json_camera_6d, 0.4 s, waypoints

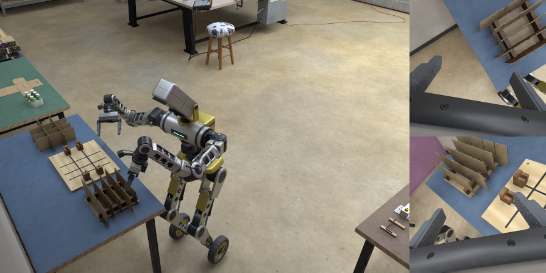R -549 -18 2074, 5 96 -29, -99 8 12, 110. L -334 195 1639, -39 76 52, 10 -53 84, 110. Base. Camera 1422, -1 -81 -58
{"right": {"position": [-0.549, -0.018, 2.074], "rotation": [-0.144, -0.279, -0.949, -0.989, 0.084, 0.125], "gripper": 0.110}, "left": {"position": [-0.334, 0.195, 1.639], "rotation": [-0.915, -0.381, -0.132, 0.097, -0.527, 0.844], "gripper": 0.110}, "base": [0.000, 0.000, 0.000]}

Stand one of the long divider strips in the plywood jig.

{"right": {"position": [-0.558, -0.025, 2.010], "rotation": [-0.177, -0.503, -0.846, -0.950, 0.312, 0.013], "gripper": 0.110}, "left": {"position": [-0.334, 0.195, 1.639], "rotation": [-0.915, -0.381, -0.132, 0.097, -0.527, 0.844], "gripper": 0.110}, "base": [0.000, 0.000, 0.000]}
